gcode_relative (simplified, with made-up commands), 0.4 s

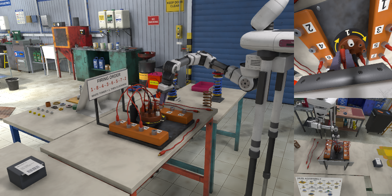R 620 368 176, 23 7 -97, -13 99 4, 16. Base. Camera -292 1429 662, 67 -68 -31, -72 -69 -4

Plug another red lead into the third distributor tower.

G91 G1 X12.3 Y69.7 Z8.2 A1.3 B-15.4 C0.5 S0.0
